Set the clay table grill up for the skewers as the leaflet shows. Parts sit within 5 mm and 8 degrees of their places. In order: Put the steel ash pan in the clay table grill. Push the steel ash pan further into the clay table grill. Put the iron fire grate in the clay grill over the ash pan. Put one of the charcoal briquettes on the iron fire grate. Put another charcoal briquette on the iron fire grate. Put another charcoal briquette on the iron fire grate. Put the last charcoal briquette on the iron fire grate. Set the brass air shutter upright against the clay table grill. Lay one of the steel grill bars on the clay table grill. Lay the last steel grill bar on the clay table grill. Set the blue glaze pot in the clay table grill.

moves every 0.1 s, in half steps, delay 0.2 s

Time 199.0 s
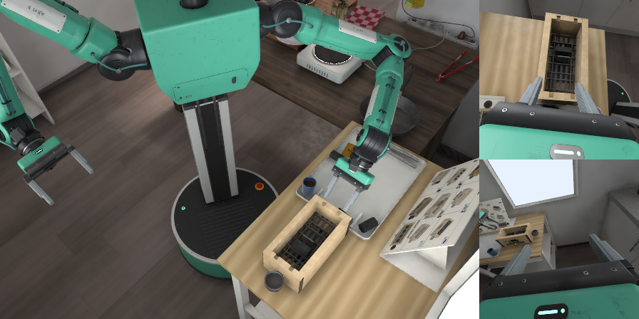C551 R384708397569540440434501425110e343600467 L563773422455578457431500572062e615716533

L533596531506506496500
L518590520504504494500e490526494
L508574512504504496500
L504546506
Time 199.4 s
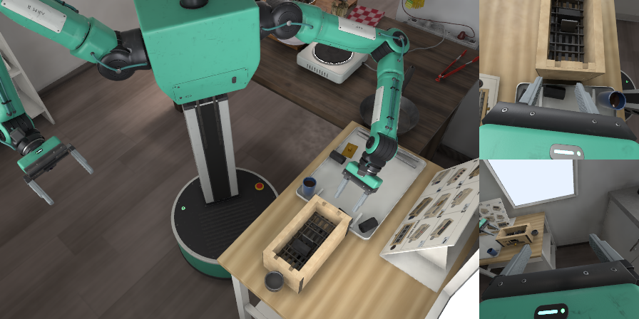C551 R384708397569540440434501425110e343600467 L571791428456581461434500575062e613718536

L500520504502502498500
hold
hold
hold
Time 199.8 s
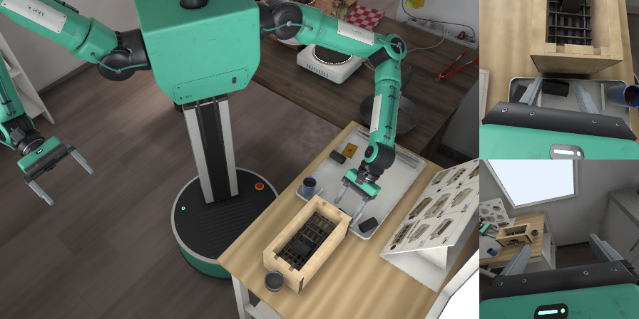C551 R384708397569540440434501425110e343600467 L571798429456582463435500576062e612721535

hold
L500516500500500500504
L502534500
L500538500
L500530502
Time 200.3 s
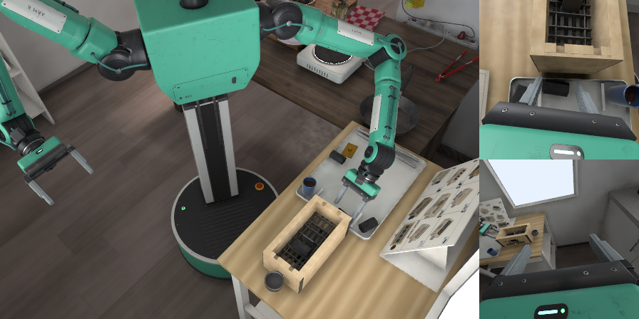C551 R384708397569540440434501425110e343600467 L571800429456582464435499576066e611723534

L500524502
L500518502
L498512502
L500506502
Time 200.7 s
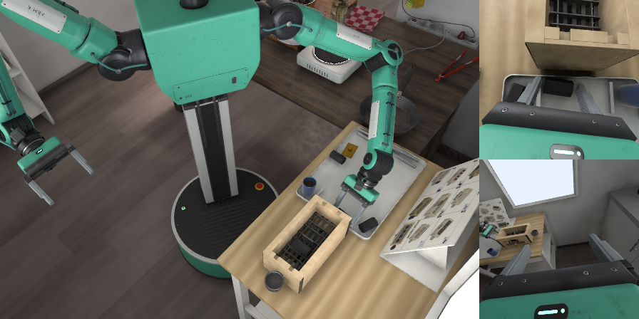C551 R384708397569540440434501425110e343600467 L572807429456582464435499576066e610726534

L500502502
hold
hold
L500498502500500500460
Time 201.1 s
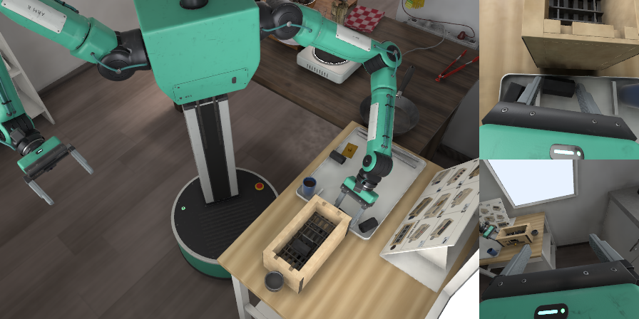C551 R384708397569540440434501425110e343600467 L572808429456582464435499576066e609727534

L500498502500500500460
L500498502500500500460
L498498502500500500490
L500488502500500500490
L500472502500500500490
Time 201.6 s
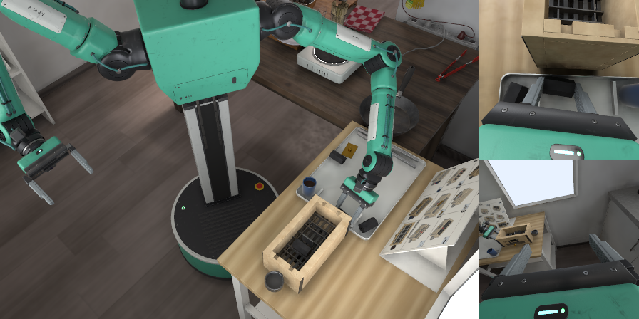C551 R384708397569540440434501425110e343600467 L572808429456582464435499576055e609727534

L500450500
L498430500
L498408498
L494394496
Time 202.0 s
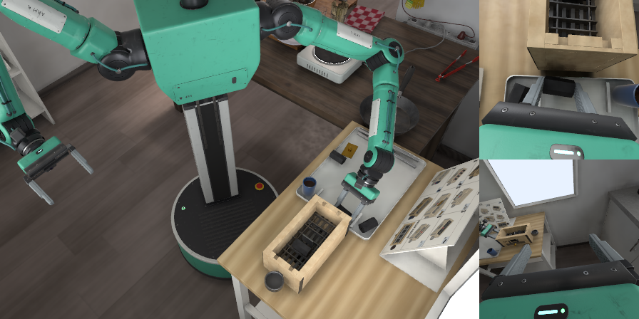C551 R384708397569540440434501425110e343600467 L572799429457582464435499576055e612722535

L478398486500498500500
L457412469500496500500
L437440451500494500500
L423468438500492502500e483546434
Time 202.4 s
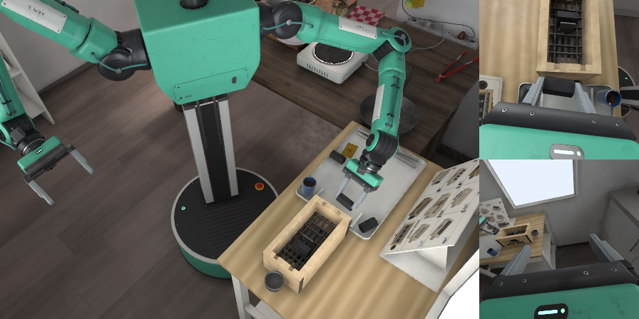C551 R384708397569540440434501425110e343600467 L567779425458583463434500575055e615716534

L417492436500490502500e475556426
L419508438498488500500
L431514447498490500500
L445516459500492500500
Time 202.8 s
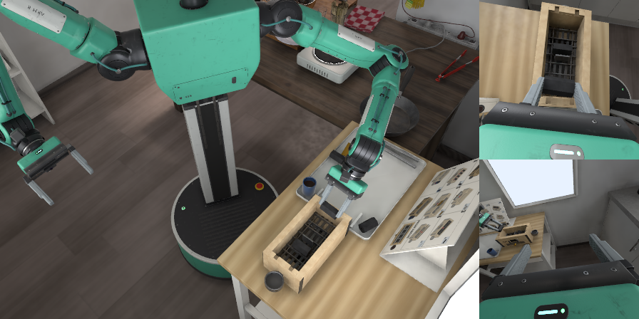C551 R384708397569540440434501425110e343600467 L551776412460582460429499570055e609727520

L465510475500494500500
L484504490
hold
hold
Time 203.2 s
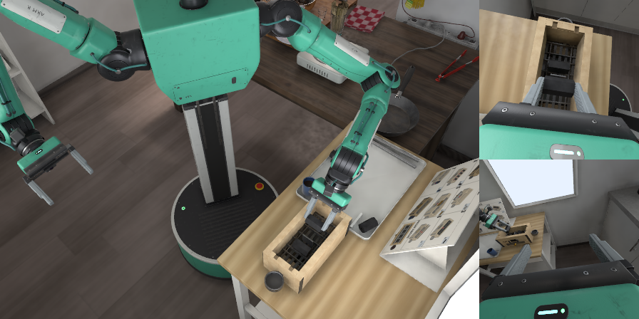C551 R383708397569540440434501425110e343600467 L543779406462582458426499567055e604733513

L500512502498498500500
L500528500
L498544502
L500552502
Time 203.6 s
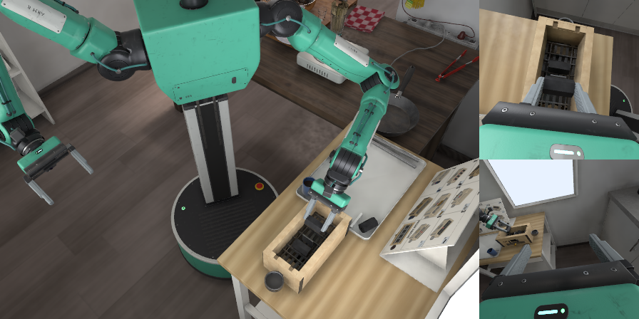C551 R384708397569540440434501425110e343600467 L542782406462582458425500567055e604734513

L500556502
L502550502
L500538502e494508498
L500524504
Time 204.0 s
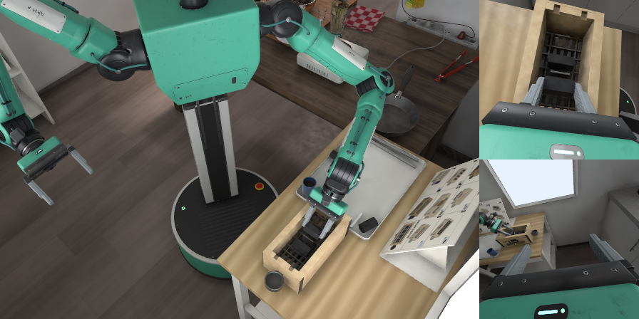C551 R384708397569540440434501425110e343600467 L543793406462582458425500567055e601739514

hold
hold
L500500502
hold
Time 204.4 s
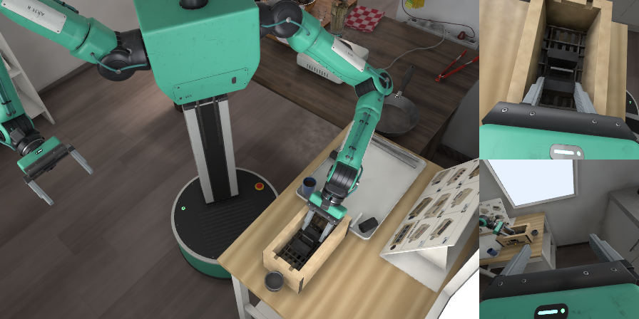C551 R383708397569540440434501425110e343600467 L543796406462582457425500566055e601739514

L500500502500500498515
L500500502500500498507
L500498502500500500500
L500498502
L500496502
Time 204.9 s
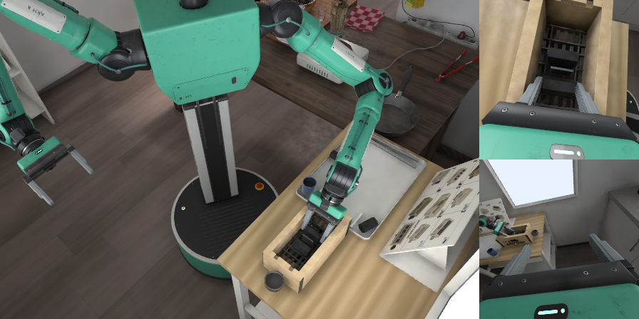C551 R384708397569540440434501425110e343600467 L543796406462582458425500566062e601739514

L500480502
L500460502
L500438502
L502426500500498500500
L520434490498488500500
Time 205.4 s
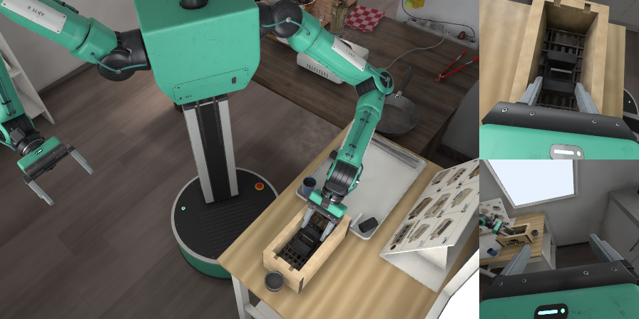C551 R384708397569540440434501425110e343600467 L543791406462582458425500566062e602737514

L542454481496478500500
L556470481496470502500e498506516
L564476485494466502500e465552531
L566486495494464500500e431590541
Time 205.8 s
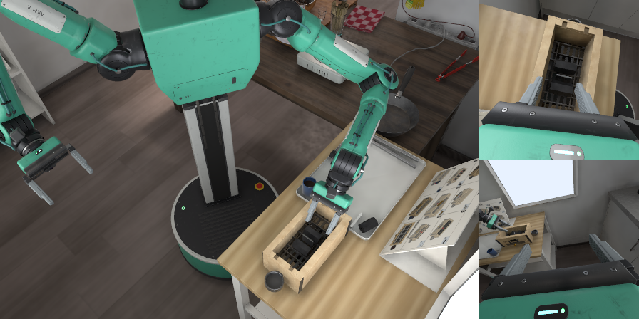C551 R383708397569540440434501425110e343600467 L548779403467582452418501558062e604734515

L570496503494462500500e413600542
L570502509496462500500e411588534
L572506511496462498500e410578526
L570510515496462498500e410568520
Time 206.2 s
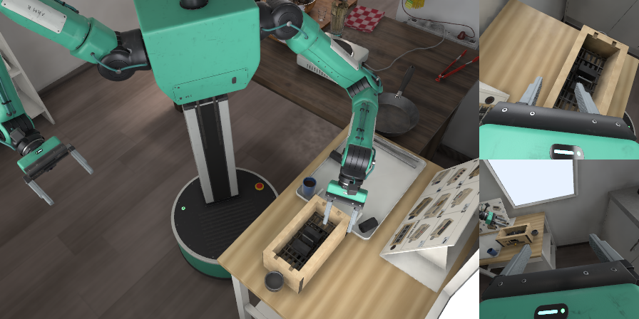C551 R383708397569540440434501425110e343600467 L562776401480579442406501535062e589753524

L568516517494462498500e410562516
L564520521494462498500e410556512
L563522525496462498500e408550506
L559526529496464500500e406542504
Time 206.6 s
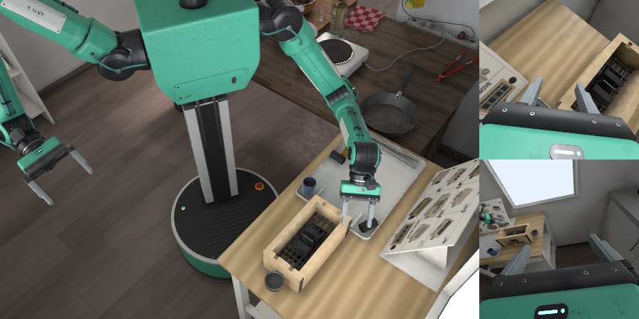C551 R383708397569540440434501425110e343600467 L577779404497577436400502508062e571765528

L553532533494464500500e402538500
L547538535494462498500e394536498
L537542537496462498500e390532492
L523544540496462500500e378526486
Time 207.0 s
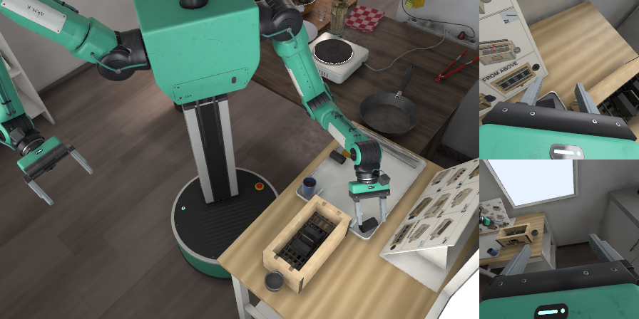C551 R383708397569540440434501425110e343600467 L589785410513575435402502482062e551774529

L511544538496462500500e368520479
L499538532496466498500e373510473
L492528524496474498500e391504470
L492514512498484498500
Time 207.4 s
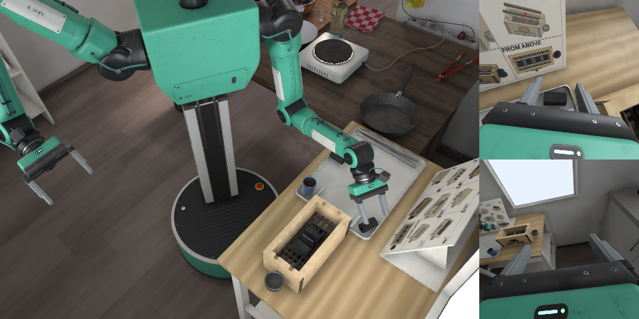C551 R383708397569540440434501425110e343600467 L594794417530573439410500457062e526778526

L498506504
hold
L502500502
L500502502500500500504
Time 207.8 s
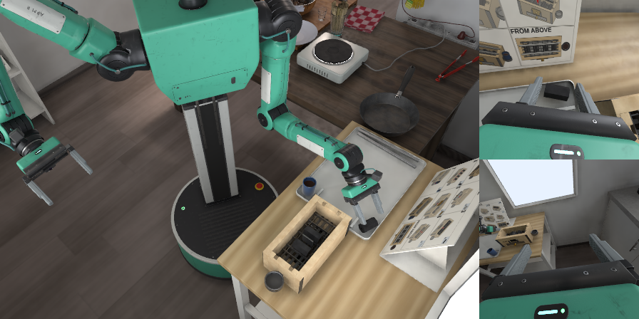C551 R383708397569540440434501425110e343600467 L592797419537572441414501448062e517778524

L498520500500504502500e490498492
L498538500500508502500e482498486
L500540500500508500500e474496481
L500534502e470496477
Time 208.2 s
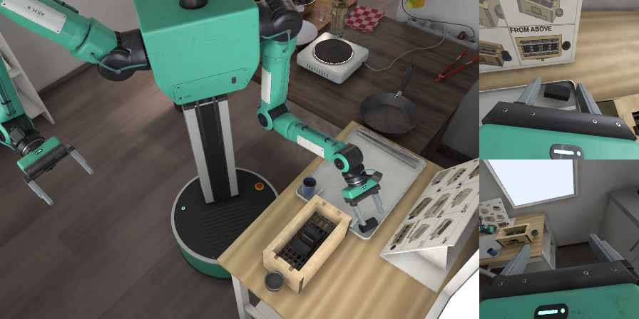C551 R383708397569540440434501425110e343600467 L592800419535572440413500450066e515777523

L502524502500500500500e480496482
L500518504
L502512504
L500510504
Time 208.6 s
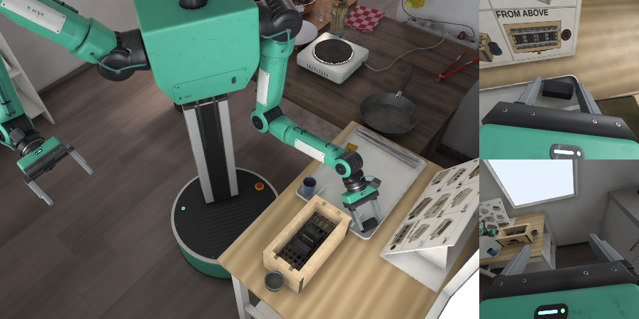C551 R383708397569540440434501425110e343600467 L592807419533572440412500452066e511777520

hold
hold
hold
L502498502500500500460
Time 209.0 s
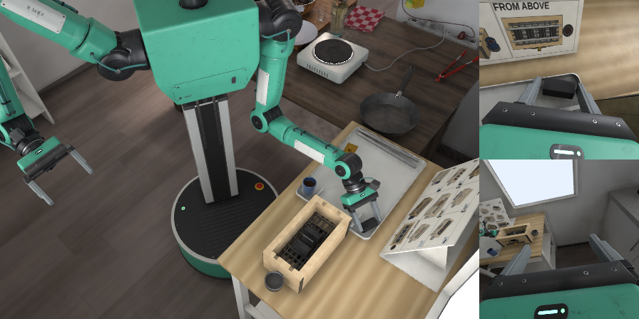C551 R383708397569540440434501425110e343600467 L592808419533572440412500452066e511777520

L502498502500500500460
L502498502500500500460
L502500502500500500490
L500490502500500500490
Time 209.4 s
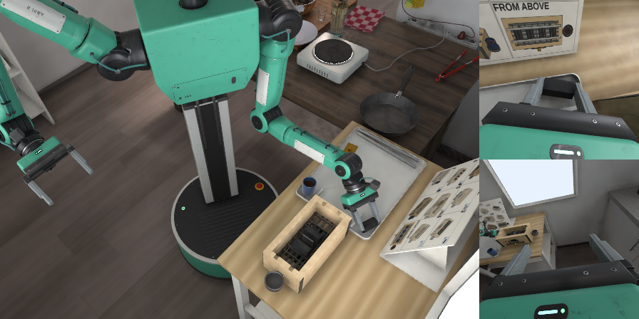C551 R383708397569540440434501425110e343600467 L592808419533573440412501452055e511777520

L500472502500500500490
L502456490500506500500e506500480
L507444470500520500500e523500460
L499436448500530500500
L477434434500536502500
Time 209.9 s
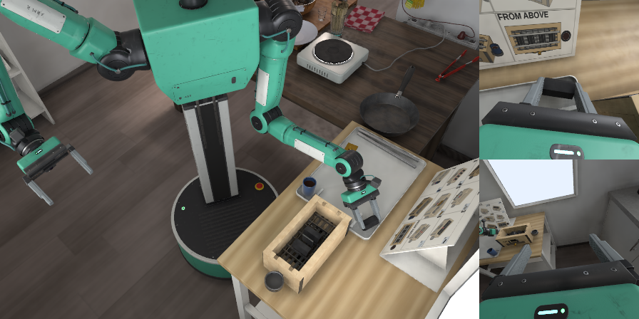C551 R383708397569540440434501425110e343600467 L592802417532573439411501455055e512777516

L453436433500538502500
L435440435498540500500
L423446440498540500500e527494471
L417452444500540502500e525492471
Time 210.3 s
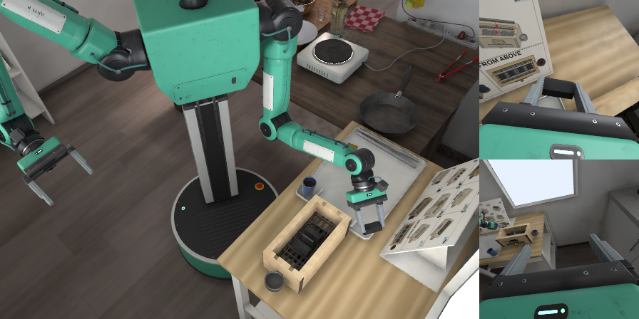C551 R384708397569540440434501425110e343600467 L585789404514573433402500480055e520776507

L413458448500540502500e519492468
L407462450500540502500e513492466
L405466454498540500500
L401470458498540500500
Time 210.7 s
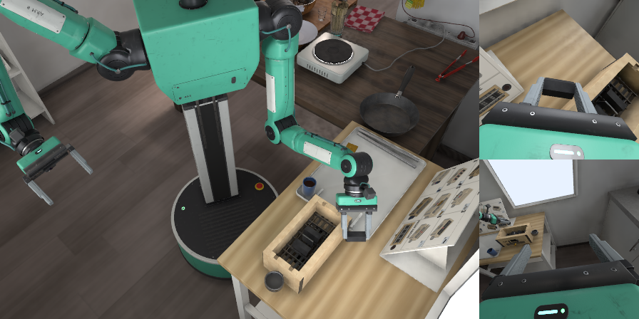C551 R383708397569540440434501425110e343600467 L567779392494573432400500509055e524774501

L397478464500540502500
L395484470500540502500
L394494478500540502500e502494480
L396508492500540502500e512498496
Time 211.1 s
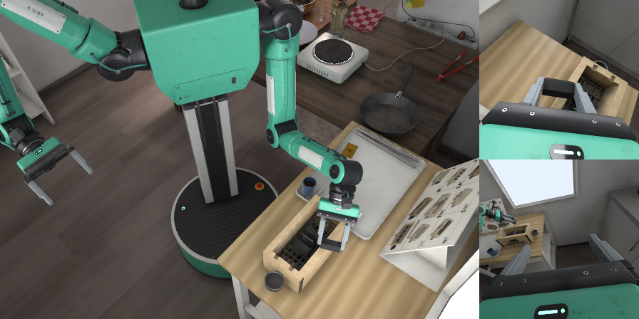C551 R383708397569540440434501425110e343600467 L546774383475573436407500537055e523772494

L416518506498538500500e512502506
L440526517498532500500
L464522519500522502500
L484512512
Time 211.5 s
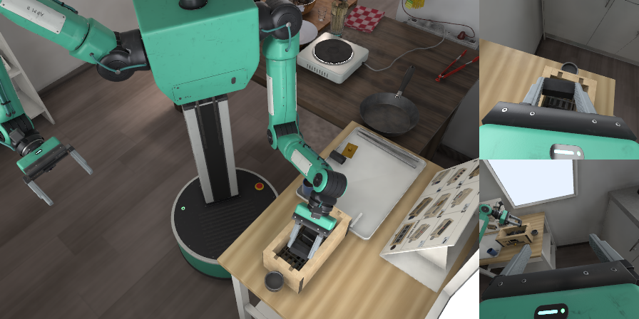C551 R383708397569540440434501425110e343600467 L526776382458573446421500561055e525773495

hold
hold
hold
L504512504
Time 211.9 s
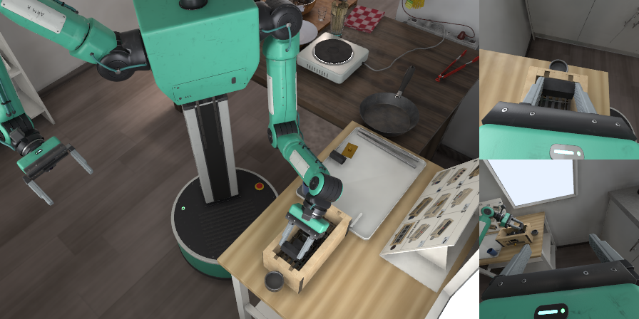C551 R383708397569540440434501425110e343600467 L522779384454572449425499566055e525773495

L504526506
L504544506
L502552504498500498500
L502556502
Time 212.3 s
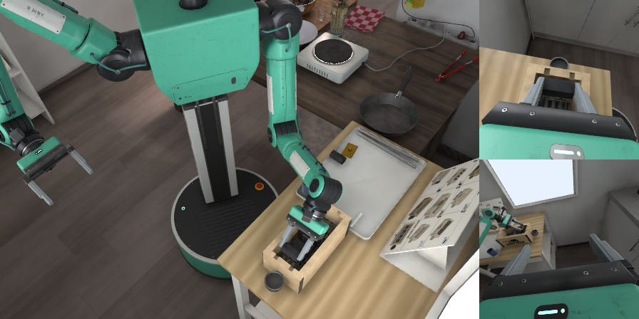C551 R383708397569540440434501425110e343600467 L523784384454572449425499566055e525774497

L502550502
L502536502
L502522502
L502510504
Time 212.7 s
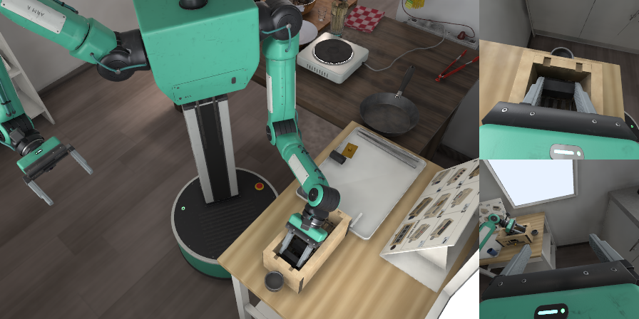C551 R383708397569540440434501425110e343600467 L523795384454572448425500567055e524774500

hold
hold
hold
L500502502502500500514
L500502502502500500507
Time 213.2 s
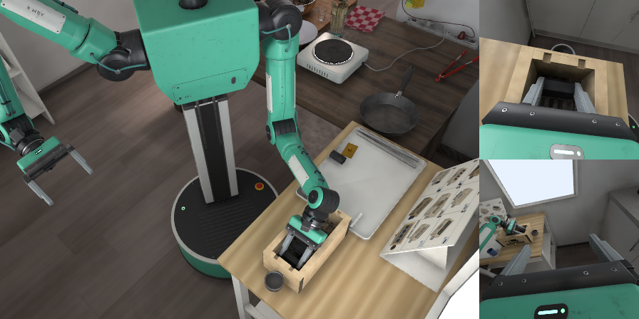C551 R383708397569540440434501425110e343600467 L523796384454572448425500567055e524774501

hold
hold
L502486502
L502470502498500500500
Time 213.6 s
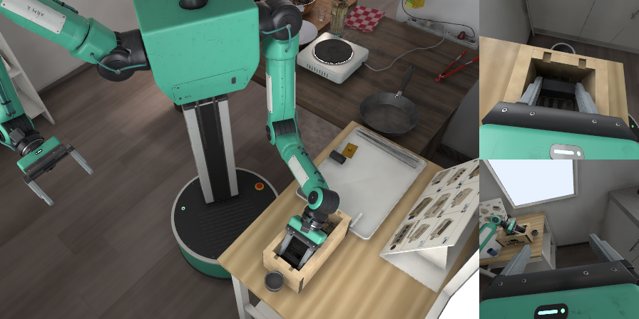C551 R383708397569540440434501425110e343600467 L523797384454573449425500567062e524774500

L502448502
L500430502
L508424520e516496492
L525438554502502498500
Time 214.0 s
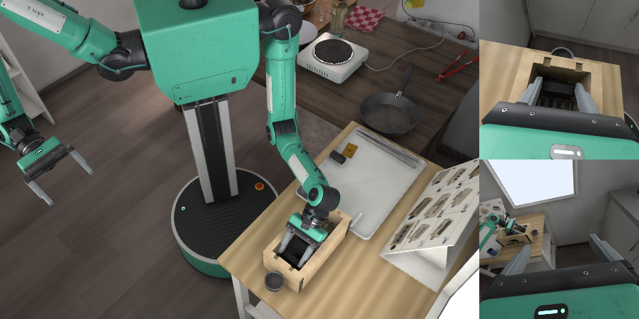C551 R383708397569540440434501425110e343600467 L523789384454572448425500566062e524774498

L540458585506502496500
L546478599506502496500
L548492605506502496500
L548502605506502496500
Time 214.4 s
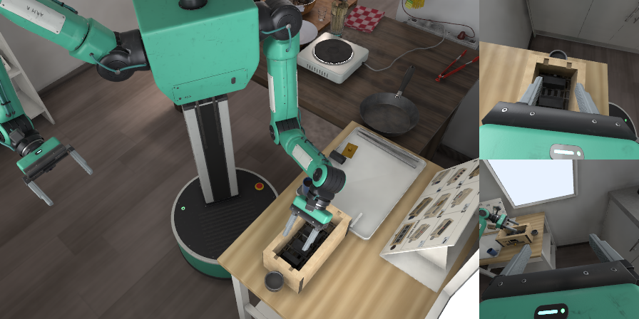C551 R383708397569540440434501425110e343600467 L529777396456575450426500567062e529775506

L548508607506502496500
L548510607506502496500
L550512607506504496500
L550514607506504496500
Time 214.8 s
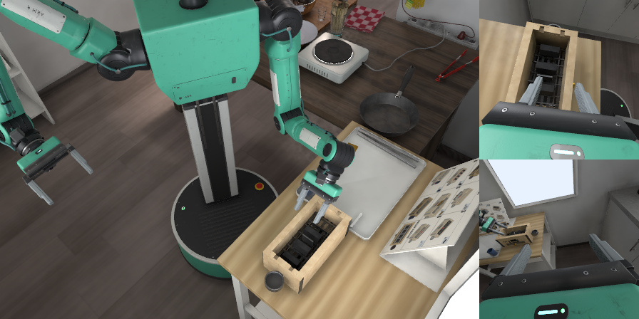C551 R383708397569540440434501425110e343600467 L539778418458578453426500567062e533777523

L550516607506502496500
L550518607508502496500e538482603
L550518607508502494500e550470613
L548518605506502494500e536468607
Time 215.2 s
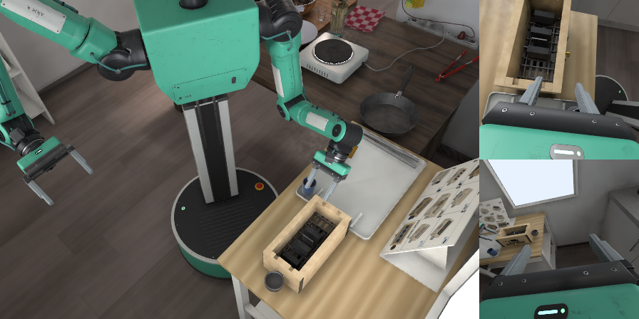C551 R383708397569540440434501425110e343600467 L550781439459581457427500569062e538775542

L548520603506502496500
L546520603506502496500
L546522603506502496500
L548526605506502496500
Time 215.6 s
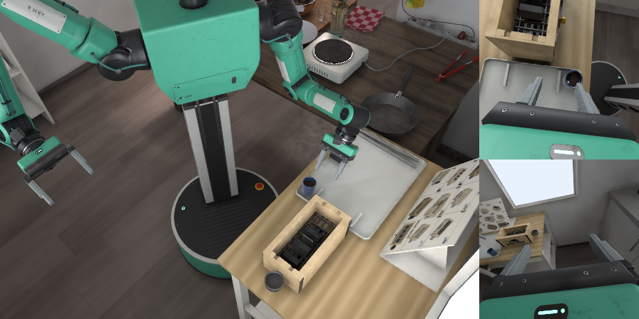C551 R384708397569540440434501425110e343600467 L560785461462584461428500570062e543768563

L546526601506502494500
L544528597506502494500
L538530583506502496500
L529530561506500496500
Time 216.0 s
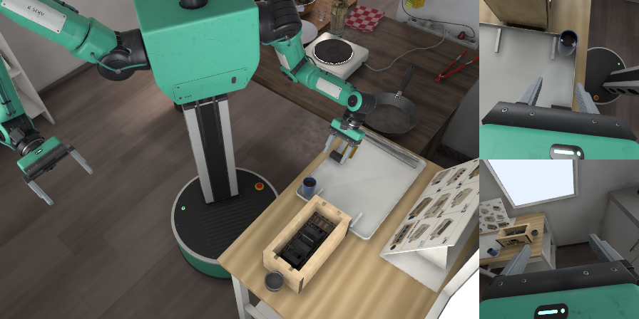C551 R383708397569540440434501425110e343600466 L570790482465587465429500571062e541760580

L519524538
L506512518502500498500
hold
hold
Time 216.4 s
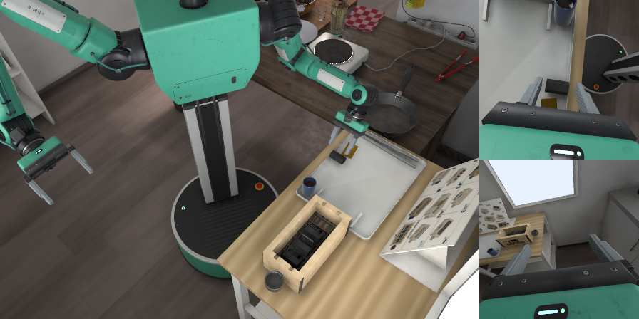C551 R383708397569540440434501425110e343600467 L576795493467589468430499571062e539757585

hold
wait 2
L502500500
hold
hold
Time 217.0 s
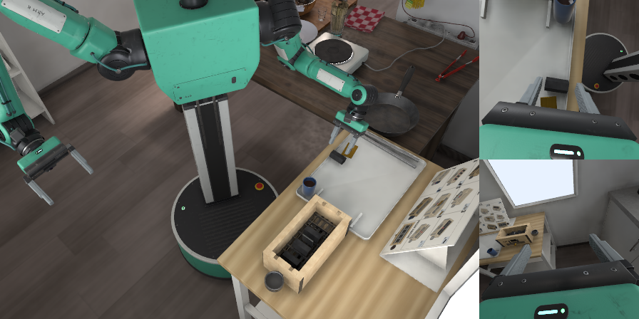C551 R383708397569540440434501425110e343600466 L576795493467589468430499571062e539757585

hold
L500528502500500500504
L502556502
L500556502
L502536502
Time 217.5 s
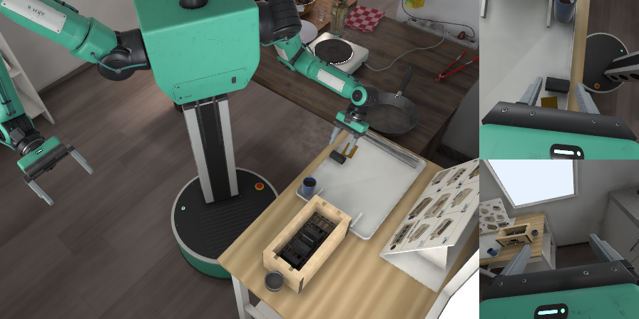C551 R383708397569540440434501425110e343600467 L576800493467589468430499571062e538758584

L500522502
L500516502
hold
hold
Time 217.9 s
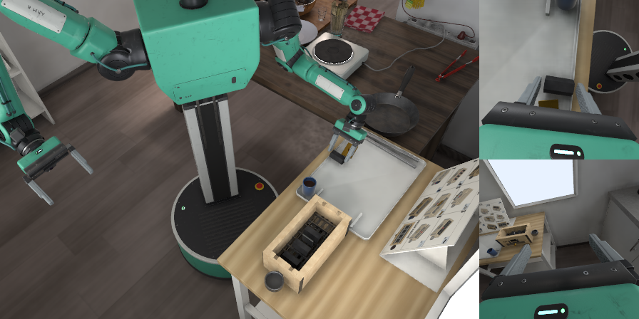C551 R383708397569540440434501425110e343600467 L576807493467589468430499571066e537759584

hold
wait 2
L500500502498500500460
L500500502498500500460
L500500502500500500460
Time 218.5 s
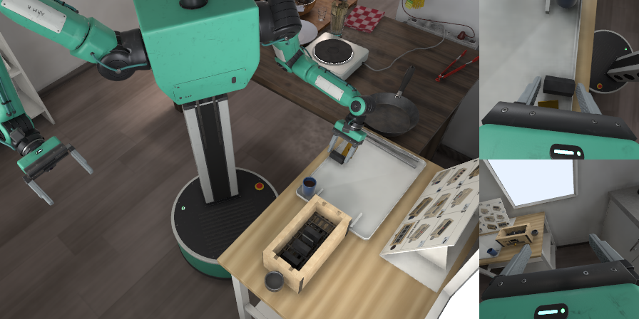C551 R383708397569540440434501425110e343600467 L576808493467589468430499571066e536759584

L500500500500500500490
L500490500500500500490
L500474502500500500490
L498454494
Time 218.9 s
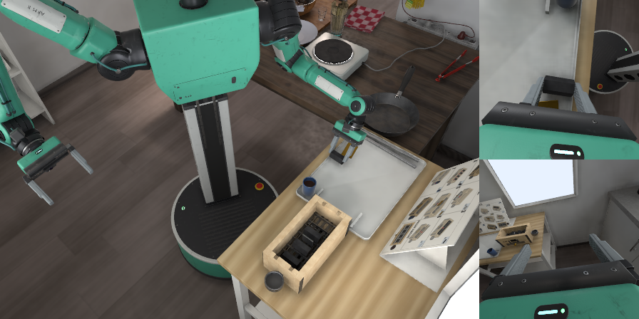C551 R383708397569540440434501425110e343600467 L576807493467589468430500571055e537759584

L492440476
L485438452
L481444432500498500500
L476450418
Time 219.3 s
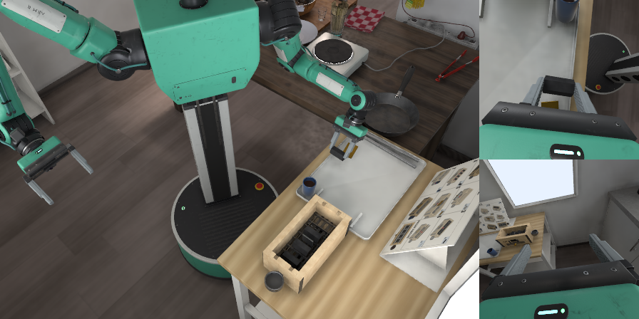C551 R383708397569540440434501425110e343600467 L574796488467589468430500571055e540759581

L472456411500498502500
L472462409
L472466411498498500500e555514435
L472468409498498500500e557510433
